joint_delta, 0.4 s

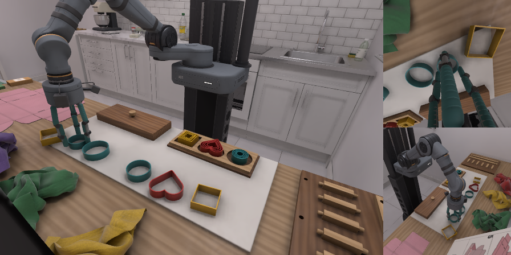R joints 47 -38 47 94 -11 45 -40, 573 -176 35, 1 0 -100, 34 -94 0, 60. Torso joints 745. Camera 901 440 437, -76 -41 -50, -49 87 4

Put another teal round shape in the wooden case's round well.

R493498445516488548495496
